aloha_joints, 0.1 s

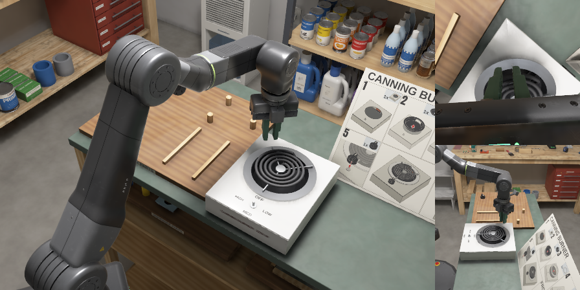R joints -30 42 60 0 78 -48, 608 240 127, 0 0 -100, 98 -21 0, 16. Torso joints 446. Base. Camera 164 -563 964, 25 67 -70, 94 -34 1
[-0.523, 0.739, 1.049, -0.002, 1.357, -0.841, 0.14, 0.446, 0.000, 0.000, 0.000]

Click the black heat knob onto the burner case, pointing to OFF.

[-0.589, 0.694, 1.109, -0.001, 1.343, -0.627, 0.36, 0.446, 0.000, 0.000, 0.000]
